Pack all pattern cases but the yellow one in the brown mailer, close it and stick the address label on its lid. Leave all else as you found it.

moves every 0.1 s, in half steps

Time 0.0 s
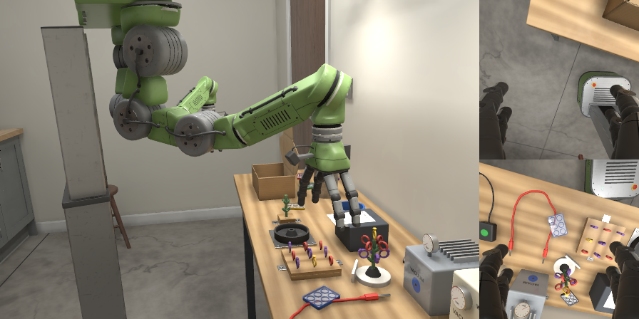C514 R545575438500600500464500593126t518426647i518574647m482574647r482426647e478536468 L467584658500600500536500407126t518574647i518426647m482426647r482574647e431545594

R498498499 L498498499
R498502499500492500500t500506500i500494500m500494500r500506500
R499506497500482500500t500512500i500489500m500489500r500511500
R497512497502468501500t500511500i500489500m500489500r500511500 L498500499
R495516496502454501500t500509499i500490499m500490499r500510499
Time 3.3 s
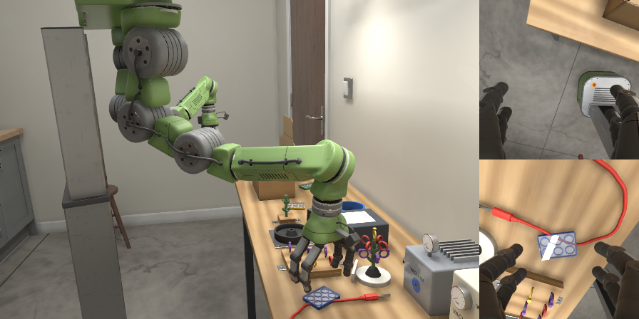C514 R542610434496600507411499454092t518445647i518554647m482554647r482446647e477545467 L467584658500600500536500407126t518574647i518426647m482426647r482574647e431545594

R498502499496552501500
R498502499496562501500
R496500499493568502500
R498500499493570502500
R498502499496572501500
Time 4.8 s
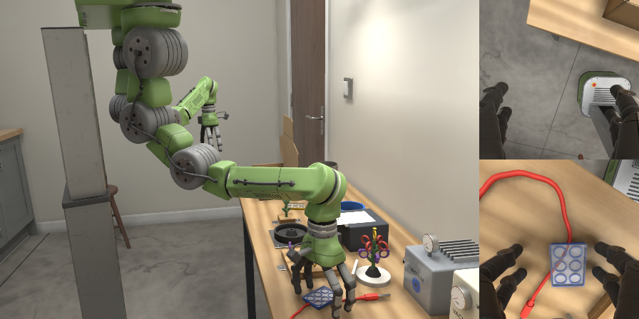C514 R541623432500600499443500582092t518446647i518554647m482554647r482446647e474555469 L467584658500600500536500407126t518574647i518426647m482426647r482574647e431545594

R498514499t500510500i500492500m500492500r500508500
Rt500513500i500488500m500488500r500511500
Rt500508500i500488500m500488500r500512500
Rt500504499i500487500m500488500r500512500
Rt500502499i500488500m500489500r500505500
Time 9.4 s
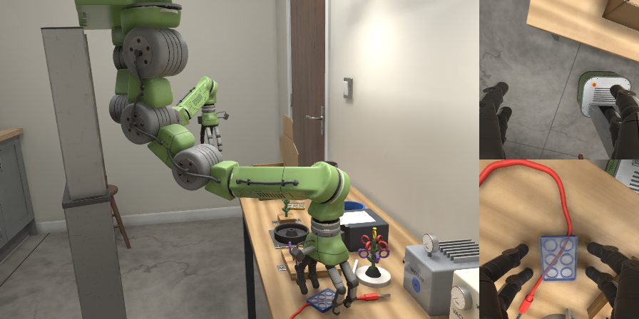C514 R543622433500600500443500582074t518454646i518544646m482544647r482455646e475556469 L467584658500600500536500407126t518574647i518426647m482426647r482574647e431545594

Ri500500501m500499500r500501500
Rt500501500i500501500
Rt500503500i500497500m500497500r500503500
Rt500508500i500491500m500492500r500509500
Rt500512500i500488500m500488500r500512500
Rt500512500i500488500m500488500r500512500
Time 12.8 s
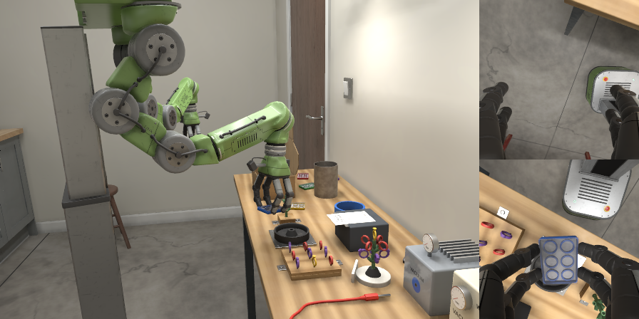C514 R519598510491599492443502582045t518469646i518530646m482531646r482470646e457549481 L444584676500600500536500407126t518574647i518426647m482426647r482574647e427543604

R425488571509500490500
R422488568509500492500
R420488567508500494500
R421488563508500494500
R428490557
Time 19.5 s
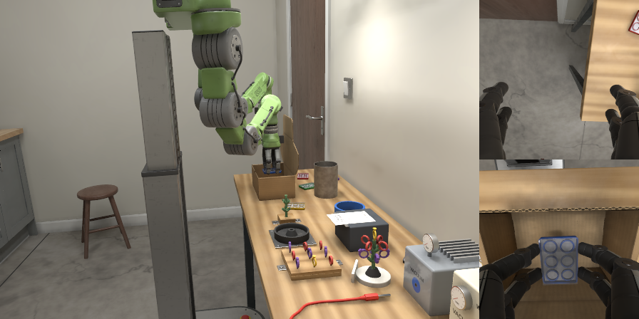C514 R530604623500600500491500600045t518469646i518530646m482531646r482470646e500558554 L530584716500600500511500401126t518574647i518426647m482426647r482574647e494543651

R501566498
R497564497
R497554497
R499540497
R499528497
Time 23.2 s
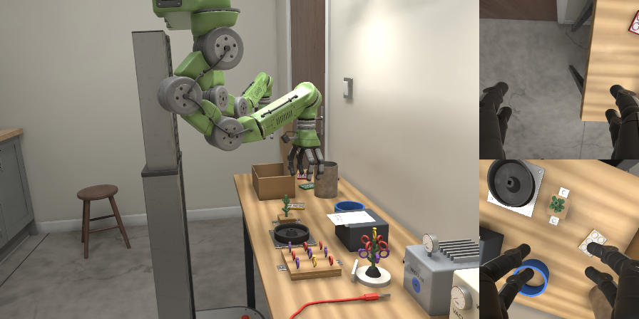C514 R554589551496600493453504588072t518456646i518544646m482543646r482456646e489546524 L530584716500600500511500401126t518574647i518426647m482426647r482574647e494543651

R562500408501484498500
R564500409501486498500
R562502408501486498500
R562504408503484499500
R563504407503486497500
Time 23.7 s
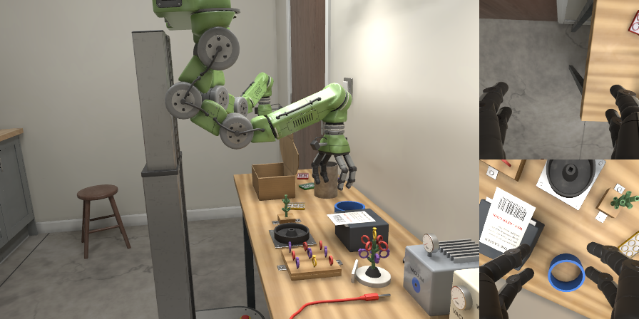C514 R571590528497600495441502581072t518456646i518544646m482543646r482456646e499545524 L530584716500600500511500401126t518574647i518426647m482426647r482574647e494543651

R561506406503486497500
R560508408503486497500e552480481 Le500502500
R560508408504486495500
R558510407504486495500
R555516404504486495500
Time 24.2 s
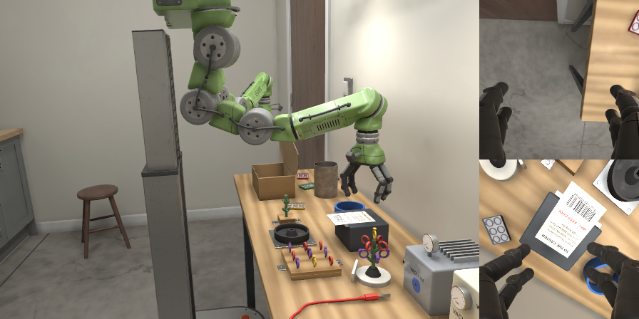C514 R588592504499600500431500573072t518456646i518544646m482543646r482456646e514541518 L530584716500600500511500401126t518574647i518426647m482426647r482574647e494543651

R555518404504486493500
R553520405506486494500
R550526407506486494500
R546532407504486493500
R540542420504488495500
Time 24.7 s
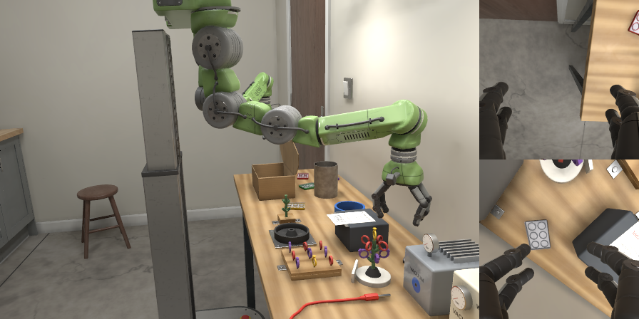C514 R603599479503600506422498563072t518456646i518544646m482543646r482456646e530539505 L530584716500600500511500401126t518574647i518426647m482426647r482574647e494543651

R530548438502492494500
R518544462
R508536482499498496500
R502520494
hold
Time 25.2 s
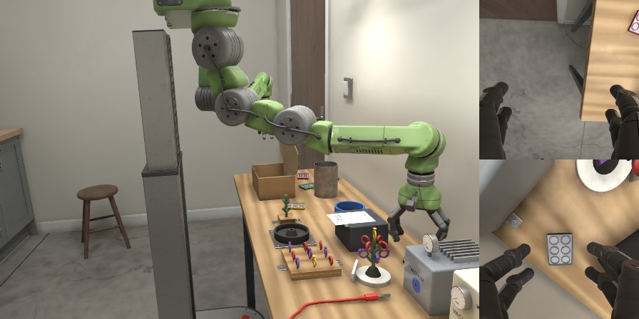C514 R608609470504600508419499559072t518456646i518544646m482543646r482456646e537539499 L530584716500600500511500401126t518574647i518426647m482426647r482574647e494543651

R498498499500500500500
R498500499
hold
hold
hold
R497498501
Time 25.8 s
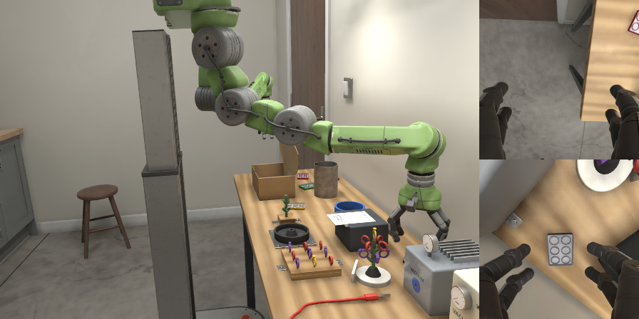C514 R608609470504600508419499559072t518456646i518544646m482543646r482456646e537539499 L530584716500600500511500401126t518574647i518426647m482426647r482574647e494543651

hold
R497498501
hold
hold
R499512502e499516502
R499526504e501518503
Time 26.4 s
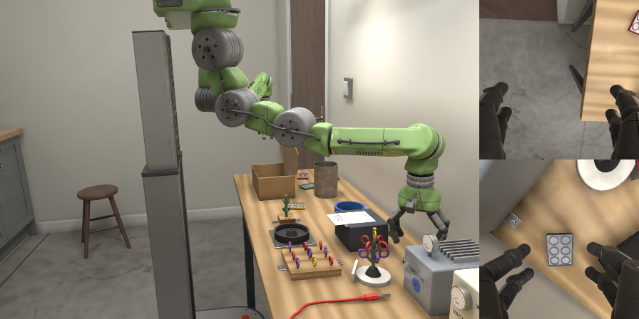C514 R608611470504600508419499559072t518456646i518544646m482543646r482456646e537540499 L529584716500600500511500401126t518574647i518426647m482426647r482574647e494543651

R499534504
R501534504499500497500
R499536504
R497530503
R497524501
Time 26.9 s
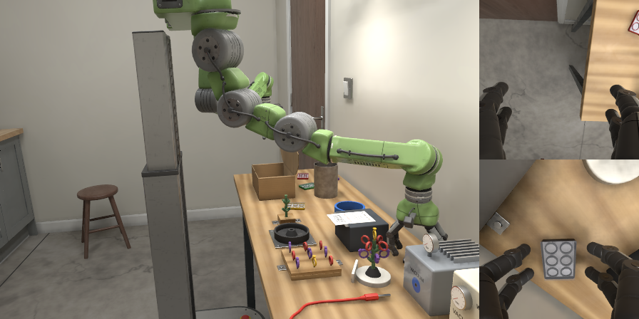C514 R609620471505600507419500559072t518456646i518544646m482543646r482456646e537543500 L530584716500600500511500401126t518574647i518426647m482426647r482574647e494544651

R499520502
R500512500
hold
hold
Rt500503500i500497500m500497500r500503500
Rt500509500i500491500m500491500r500509500
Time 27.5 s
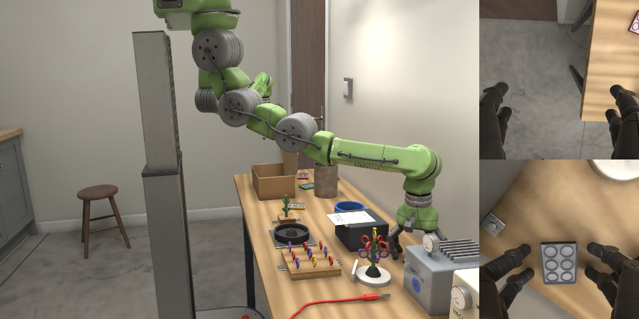C514 R609623472505600507419500559070t518458646i518544646m482542646r482458646e538544500 L530584716500600500511500401126t518574647i518426647m482426647r482574647e494544651

Rt500512500i500488500m500488500r500512500
Rt500512500i500488500m500488500r500512500
Rt500510500i500488500m500490500r500510500
Rt500502500i500496500m500496500r500504500
Rt500504499i500492499m500490498r500509498
Rt500509498i500485497m500483496r500515496
Rr500516496
Rt500509498
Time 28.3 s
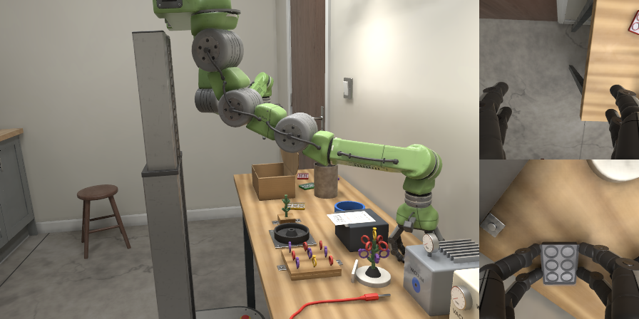C514 R609623472505600507419500559045t518470646i518532646m482531646r482470646e538544500 L530584716500600500511500401126t518574647i518426647m482426647r482574647e494544651

Ri500486497m500484496
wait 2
R496482499 L482498505
R494464498 L460498513
R482442503503502499500 L438498523
R467428511505504497500 L421498530
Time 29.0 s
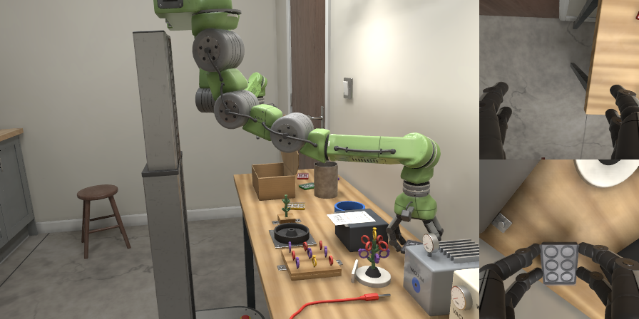C514 R606614472506599508420500560045t518470646i518531646m482531646r482470646e535544501 L520583719500600500511500401126t518574647i518426647m482426647r482574647e491544652

R453420517507508498500 L415500532
R441418521511514499500 L419500531
R431424520513516498500 L438500524
R426430516515518498500 L460500515
R419438510516520501500 L479500506
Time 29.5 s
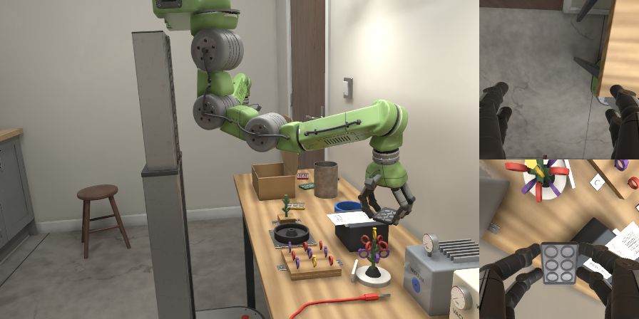C514 R589593477511598517429496571045t518470646i518531646m482531646r482470646e519544505 L504584725500600500510500401126t518574647i518426647m482426647r482574647e486543654

R414446500516522501500
R407460481516524501500
R406474464513526504500
R408490452510526507500
R410504445506524508500e469482499 Le500502500
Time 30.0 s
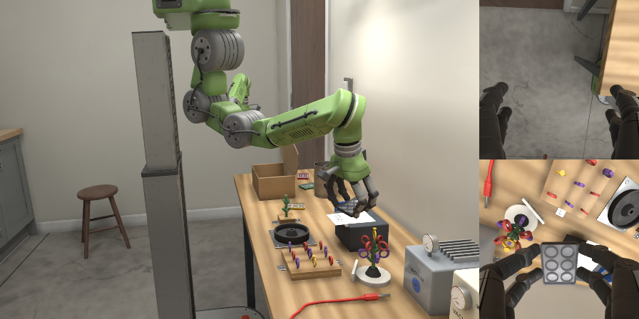C514 R565585469514596525448486584045t518470646i518531646m482531646r482470646e504541508 L503584726500600500511500401126t518574647i518426647m482426647r482574647e486543654

R414514441501522509500
R413520443496522511500
R409522450491522514500
R404518457488522513500e471516518 L498498499
R400514471488520513500e470520528 Le501496498
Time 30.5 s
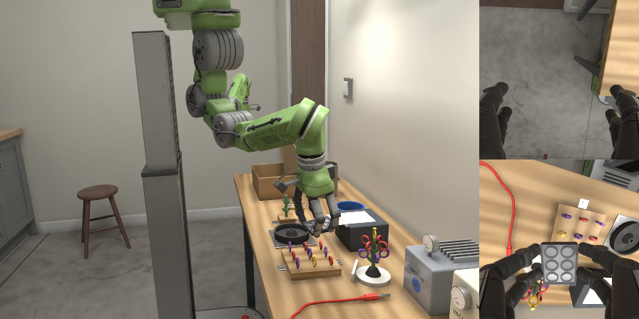C514 R540590456509598516468488594045t518470646i518531646m482531646r482470646e497541510 L503584725500600500511500401126t518574647i518426647m482426647r482574647e486543654

R398512485486518512500e468512540
R395508492486516512500
R396506499486516510500
R396506505489514509500e475514553
R396508509491514508500e482514551
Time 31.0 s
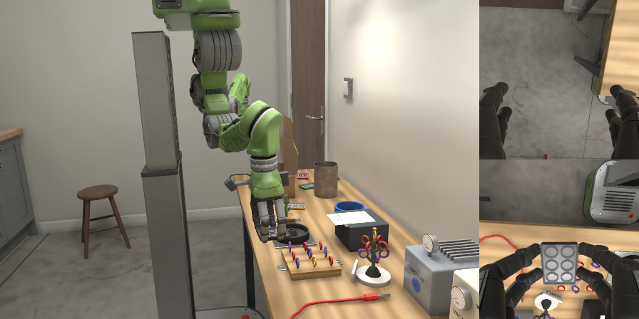C514 R512592455503600503483497598045t518470646i518531646m482531646r482470646e488544523 L503584726500600500511500401126t518574647i518426647m482426647r482574647e486543654

R407508510494512506500
R419506510496510505500
R439508508497506503500
R459506504499504504500
R479504502
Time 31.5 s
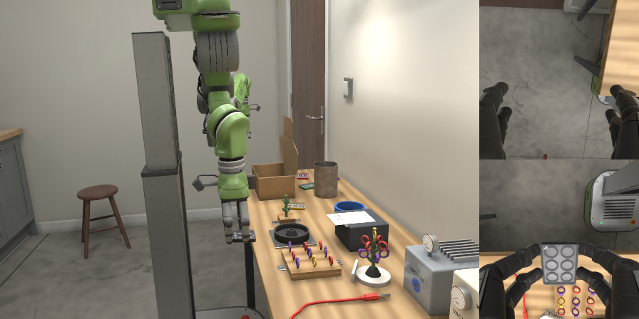C514 R495593457501600500490500599045t518470646i518531646m482531646r482470646e487545531 L503584726500600500511500401126t518574647i518426647m482426647r482574647e486543654

hold
hold
hold
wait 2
R501502498
hold
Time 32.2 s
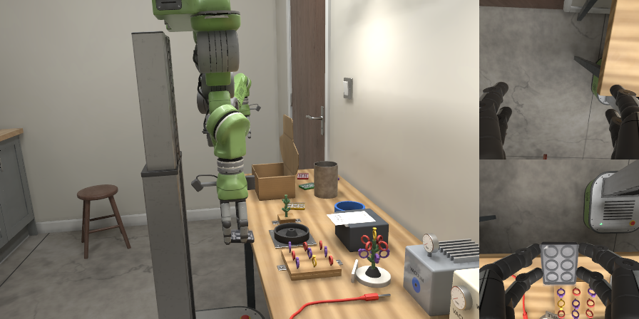C514 R495594457500600500490500599045t518470646i518531646m482531646r482470646e487545532 L503584726500600500511500401126t518574647i518426647m482426647r482574647e486543654

hold
R499500497
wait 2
B495505500
B486513500
B477521499
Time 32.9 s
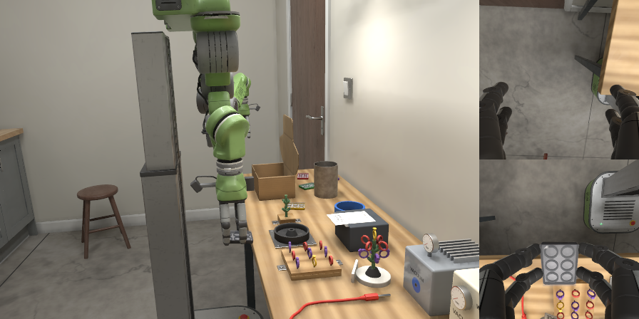C514 R494595458499600501490499599045t518470646i518531646m482531646r482470646e484545534 L502583727499600500511500401126t518574647i518426647m482426647r482574647e483543656

B468529499
B461536499
B457540498
B455541498
B455542498
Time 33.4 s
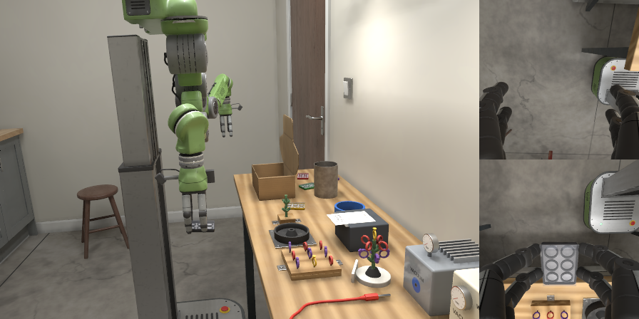C514 R468594476500600500491500600045t518470646i518531646m482531646r482470646e461545550 L478584745500600500510500401126t518574647i518426647m482426647r482574647e460543673

B457540499
B461536499
B467530499
B475523499
B483515499
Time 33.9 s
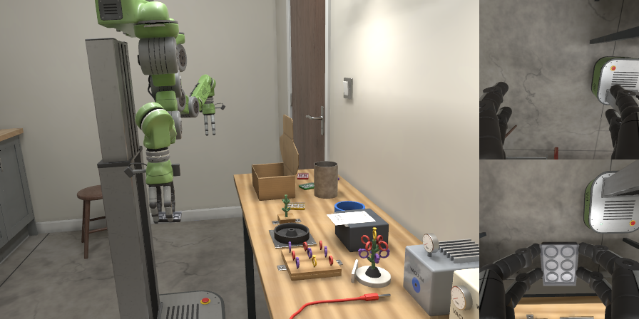C514 R446593492500600500491500600045t518470646i518531646m482531646r482470646e439545566 L456584761500600500510500400126t518574647i518426647m482426647r482574647e439543689

B493507499
B499503500
B501506500
B501511500
B501517500
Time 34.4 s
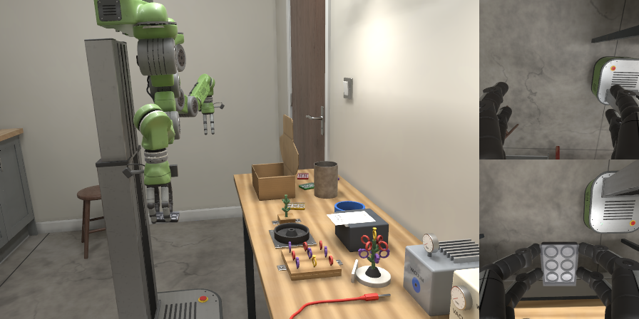C514 R445595495500600501491499600045t518470646i518531646m482531646r482470646e437545571 L456583763500600500509500400126t518574647i518426647m482426647r482574647e437543693

B500523500
B500528500
B501532500
B501536500
B501540500
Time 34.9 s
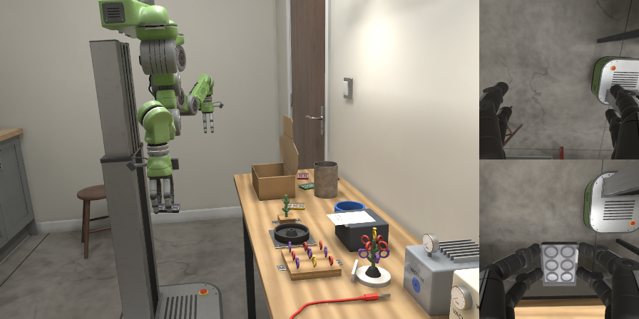C514 R443594511500600500491500600045t518470646i518531646m482531646r482470646e436545586 L454583780500600500509500400126t518574647i518426647m482426647r482574647e436543709

B502543500
B502547500
B502551500
B502554500
B502556500
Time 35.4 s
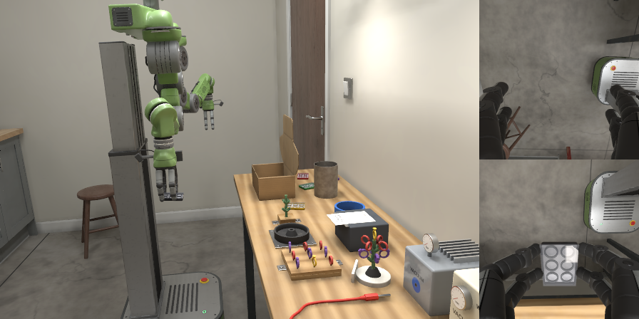C514 R442594538500600500491500600045t518470646i518531646m482531646r482470646e435545613 L453583807500600500509500400126t518574647i518426647m482426647r482574647e435543736

B502558500
B502561500
B502562500
B502563500
B503563500
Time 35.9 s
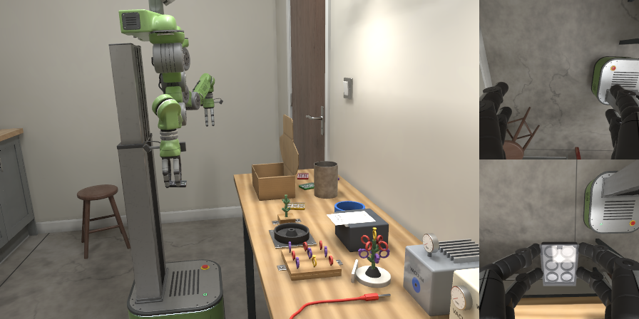C514 R440594571500600500491500600045t518470646i518531646m482531646r482470646e433545646 L451584840500600500509500400126t518574647i518426647m482426647r482574647e433543769

B503564500
B502564500
B502563500
B502561500
B502560500
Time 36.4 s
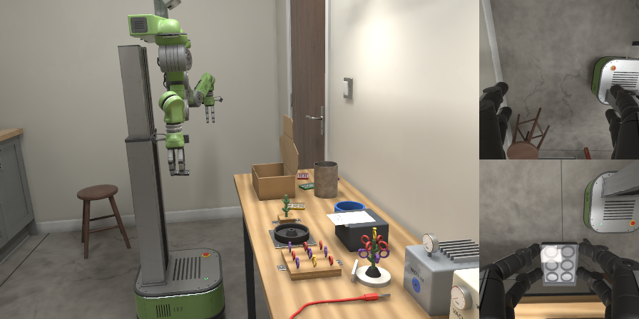C514 R438594606500600500491500600045t518470646i518531646m482531646r482470646e431545681 L449584875500600500509500400126t518574647i518426647m482426647r482574647e431543804

B502559500
B502556500
B502553500
B502550500
B502547500
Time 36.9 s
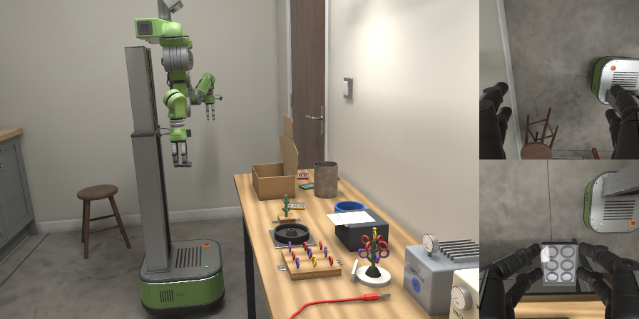C514 R436594636500600500491500600045t518470646i518531646m482531646r482470646e429545711 L447584905500600500509500400126t518574647i518426647m482426647r482574647e429543834

B502544499
B502540499
B501535500
B501530501
B501526500
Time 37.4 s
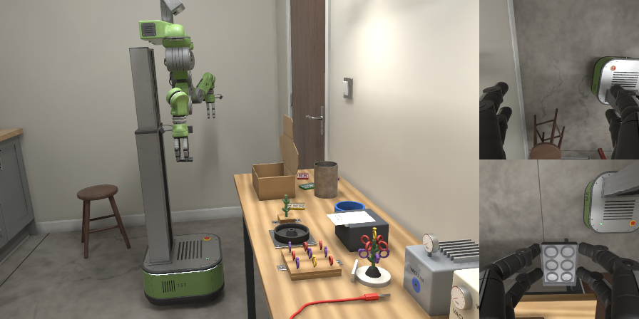C514 R435594657500600500491500600045t518470646i518531646m482531646r482470646e428545732 L446584926500600500509500400126t518574647i518426647m482426647r482574647e428543855

B501521500
B500516500
B500511500
B500507500
B502502500
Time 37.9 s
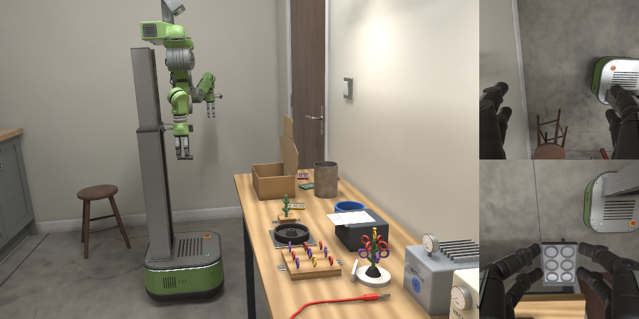C514 R434594665500600500491500600045t518470646i518531646m482531646r482470646e427545740 L446584934500600500509500400126t518574647i518426647m482426647r482574647e427543863

B507500500
B516500500
B525501499
B533501499
B540501499
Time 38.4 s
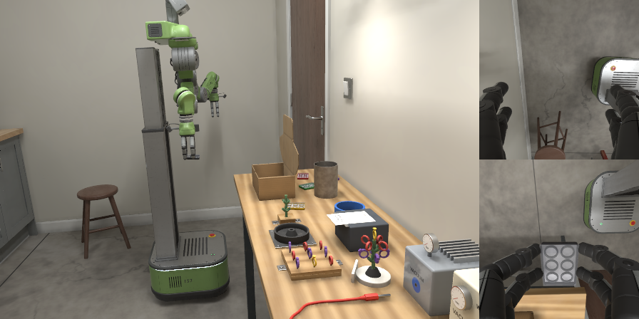C514 R444594666500600500491500600045t518470646i518531646m482531646r482470646e437545741 L455583935500600500509500400126t518574647i518426647m482426647r482574647e438543864

B546501500
B551501499
B556502499
B558502499
B560502499
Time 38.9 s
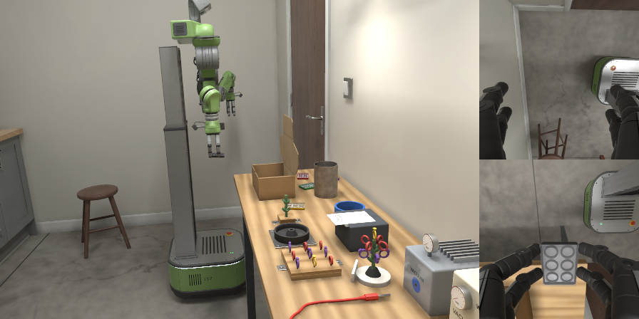C514 R472594669500600500492500600045t518470646i518531646m482531646r482470646e466545745 L485583938500600500509500400126t518574647i518426647m482426647r482574647e466543867

B561501499
B560501499
B558501499
B554502499
B550502499
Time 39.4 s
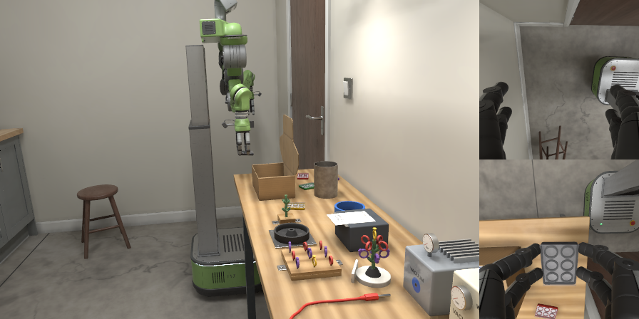C514 R505594673500600500492500600045t518470646i518531646m482531646r482470646e498545748 L518584942500600500508500400126t518574647i518426647m482426647r482574647e499543871

B544501499
B538501500
B531501500
B522501500
B514500500
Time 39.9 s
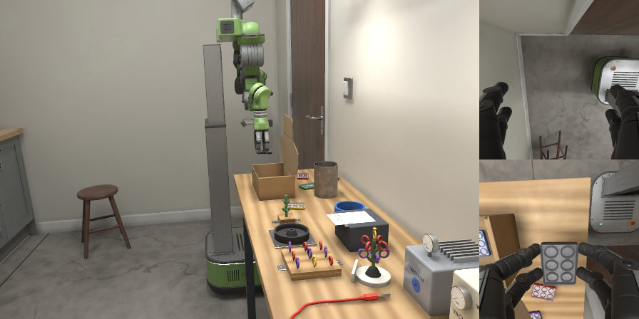C514 R524594675500600500492500600045t518470646i518531646m482531646r482470646e517545750 L538584944499600500508500400126t518574647i518426647m482426647r482574647e518543873

hold
hold
hold
hold
hold
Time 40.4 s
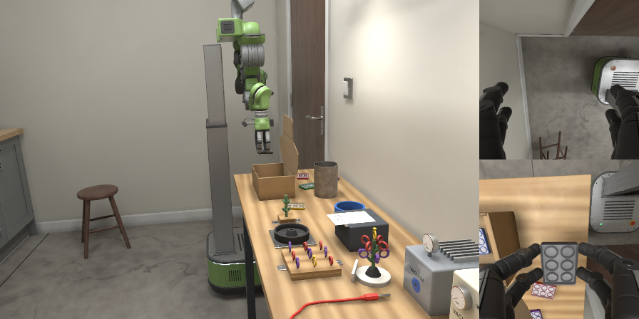C514 R524594675500600500492500600045t518470646i518531646m482531646r482470646e518545750 L538583944500600500508500400126t518574647i518426647m482426647r482574647e519543873

hold
R503504499 L503504499
R499518497e500516500 L499516497e500516500
R496534499e500532500 L496532499e500532500
R498546499e499542502 L496544499e500544500
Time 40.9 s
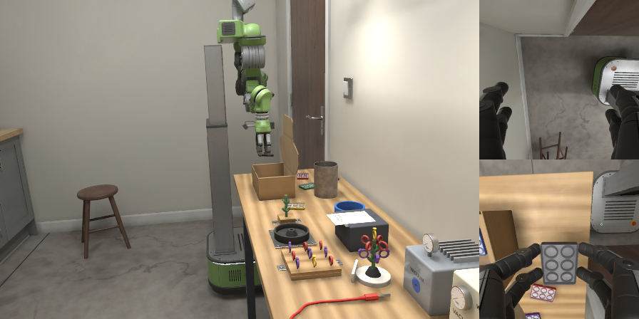C514 R524598675500600500492500600045t518470646i518531646m482531646r482470646e518549750 L538588944500600500508500400126t518574647i518426647m482426647r482574647e519547873

R500548500e500546500 L498548499e500548500
R500546500e500546500 L501546498e500546500
R499542497e500544500 L501542498e500544500
R499534497e501540498 L501532498e500538500
R499518497e501524498 L501516498e501522503
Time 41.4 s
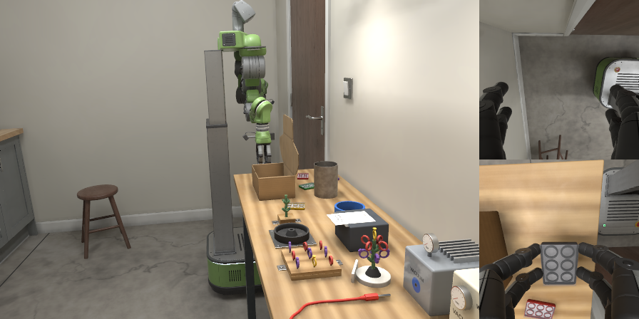C514 R524610675500600500492500600045t518470646i518531646m482531646r482470646e518561750 L538600944500600500508500400126t518574647i518426647m482426647r482574647e519559873

L498502499
L498498499
hold
hold
R499486491
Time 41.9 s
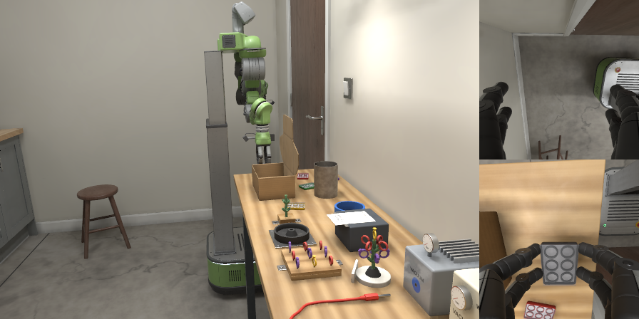C514 R524610675500600500492500600045t518470646i518531646m482531646r482470646e518562750 L538600944500600500508500400126t518574647i518426647m482426647r482574647e519560873

R498470480e501500475
R497454463499500497500e502502459
R496444446495500496500e504494447
R495444429492500498500
R497452415491500495500
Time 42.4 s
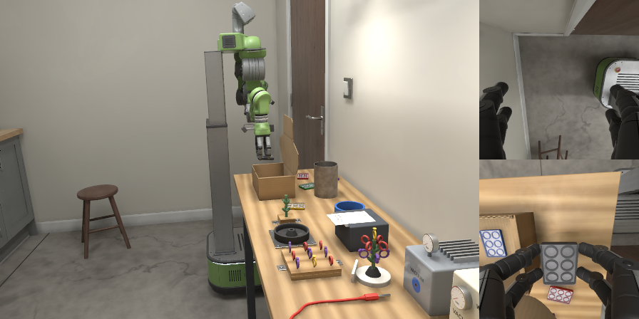C514 R524597661502600496492504600045t518470646i518531646m482531646r482470646e519560738 L538600944500600500508500400126t518574647i518426647m482426647r482574647e519560873

R498468405493500496500
R500482399495500494500
R499494397500500494500
R499498397504500495500
R498498405506500495500
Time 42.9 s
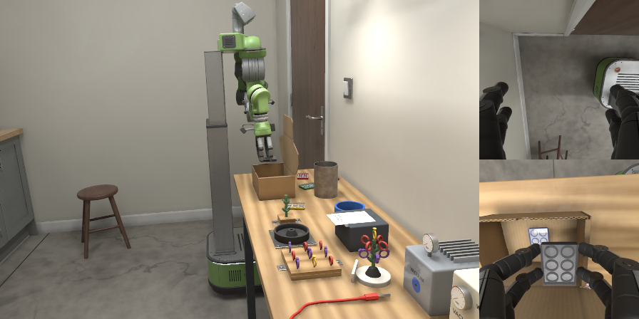C514 R524593634507600497492503600045t518470646i518531646m482531646r482470646e519555712 L538600944500600500508500400126t518574647i518426647m482426647r482574647e519560873

R499498418506500495500
R501504444505500497500
R503510470
R502510488
hold
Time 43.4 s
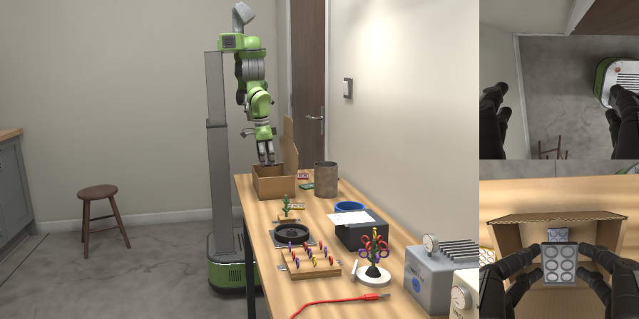C514 R525595623509600501492500600045t518470646i518531646m482531646r482470646e519552697 L538600944500600500508500400126t518574647i518426647m482426647r482574647e519560873

hold
hold
R500500500t500510497
hold
R504506499
R513520498
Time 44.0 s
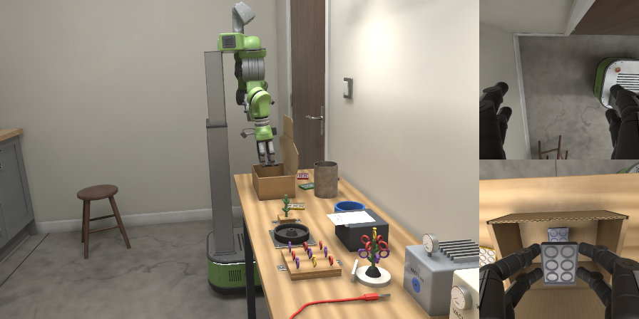C514 R525595623509600500492500600045t518470646i518531646m482531646r482470646e519552697 L538600944500600500508500400126t518574647i518426647m482426647r482574647e519560873

R517538499501498498500
R515556500e505522504
R509566499500500500500
R502568501
R498558499
